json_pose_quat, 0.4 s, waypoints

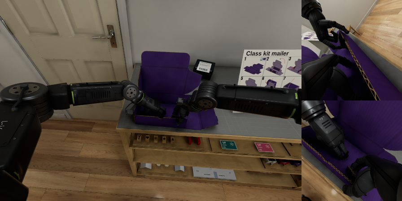R 481 -71 52, -34 24 -91, 94 17 -31, 35, tips 13 17 104, 20 67 105, 5 62 105, -8 34 55, -18 33 50. L 533 37 12, 19 -2 -98, -3 100 -2, 81, tips 12 12 102, 19 -88 104, 6 -92 105, -9 -34 56, -18 -32 50. Base. Head 6 46. Camera 130 8 529, 69 7 -72, 11 -99 0
{"right": {"position": [0.481, -0.071, 0.052], "rotation": [0.211, -0.645, -0.734, 0.023], "gripper": 0.035, "thumb": [0.013, 0.017, 0.104], "index": [0.020, 0.067, 0.105], "middle": [0.005, 0.062, 0.105], "ring": [-0.008, 0.034, 0.055], "little": [-0.018, 0.033, 0.050]}, "left": {"position": [0.533, 0.037, 0.012], "rotation": [0.097, -0.014, 0.995, -0.010], "gripper": 0.081, "thumb": [0.012, 0.012, 0.102], "index": [0.019, -0.088, 0.104], "middle": [0.006, -0.092, 0.105], "ring": [-0.009, -0.034, 0.056], "little": [-0.018, -0.032, 0.050]}, "base": [0.000, 0.000, 0.000], "head": [0.105, 0.803]}

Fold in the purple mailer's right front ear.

{"right": {"position": [0.478, -0.064, 0.047], "rotation": [0.221, -0.652, -0.724, 0.042], "gripper": 0.000, "thumb": [0.016, 0.048, 0.094], "index": [0.018, 0.047, 0.101], "middle": [0.005, 0.048, 0.100], "ring": [-0.008, 0.034, 0.052], "little": [-0.017, 0.033, 0.047]}, "left": {"position": [0.532, 0.039, 0.000], "rotation": [0.093, -0.013, 0.996, -0.007], "gripper": 0.072, "thumb": [0.016, 0.006, 0.103], "index": [0.021, -0.076, 0.107], "middle": [0.004, -0.084, 0.107], "little": [-0.018, -0.033, 0.050]}}
